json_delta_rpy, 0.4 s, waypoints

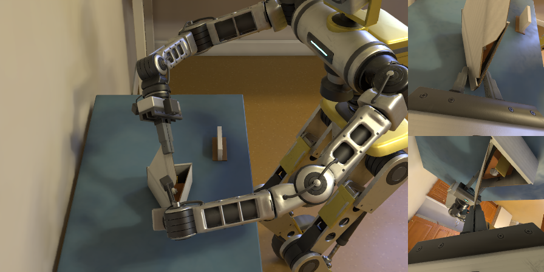R 532 39 922, 11 80 -59, -75 -33 -58, 1. L 549 123 788, -20 -72 -66, -96 27 0, 34. Base. Camera 870 1052 1835, -30 -71 -63, -92 39 0

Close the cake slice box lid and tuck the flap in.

{"right": {"position": {"x": -11.8, "y": -2.1, "z": -5.7}, "rotation": {"roll": -2.4, "pitch": -15.7, "yaw": 7.8}, "grip": 0.00}, "left": {"position": {"x": -0.5, "y": 0.4, "z": -3.9}, "rotation": {"roll": 0.5, "pitch": 0.1, "yaw": 0.1}, "grip": 0.26}, "base": {"forward": -0.1, "left": 0.0, "turn_left": 0.0}}
